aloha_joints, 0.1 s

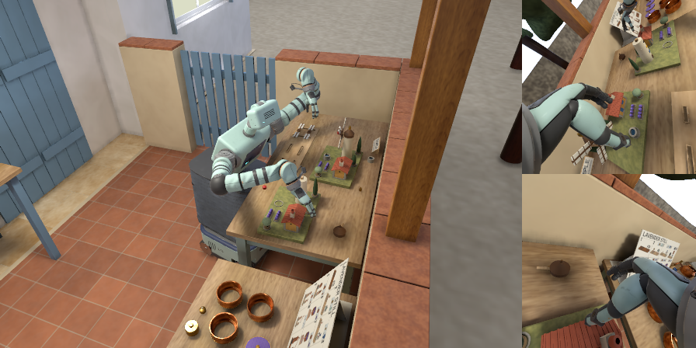R joints 123 84 -76 97 104 -93 107, 677 -292 149, 12 22 -97, 86 -52 -1, 74, tips 12 -4 105, 20 83 106, 6 82 105. L joints 125 95 -32 117 164 -126 81, 404 229 299, -1 1 -100, -85 52 1, 62, tips 12 -2 105, 20 -77 105, 5 -77 106. Torso joints 50. Base. Camera 1211 -1338 1231, -47 64 -60, 82 57 -4
[2.188, 1.657, -0.560, 2.045, 2.869, -2.207, 1.412, 0.77, 0.012, -0.002, 0.105, 0.020, -0.077, 0.105, 0.005, -0.077, 0.106, 2.141, 1.463, -1.333, 1.692, 1.823, -1.616, 1.865, 0.91, 0.012, -0.004, 0.105, 0.020, 0.083, 0.106, 0.006, 0.082, 0.105, 0.050, 0.000, 0.000, 0.000]

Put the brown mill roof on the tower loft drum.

[2.188, 1.658, -0.560, 2.045, 2.870, -2.206, 1.411, 0.77, 0.012, -0.002, 0.105, 0.020, -0.076, 0.105, 0.005, -0.077, 0.106, 2.099, 1.319, -1.339, 1.548, 1.736, -1.555, 1.846, 0.92, 0.012, -0.004, 0.105, 0.020, 0.083, 0.106, 0.006, 0.083, 0.105, 0.050, 0.000, 0.000, 0.000]
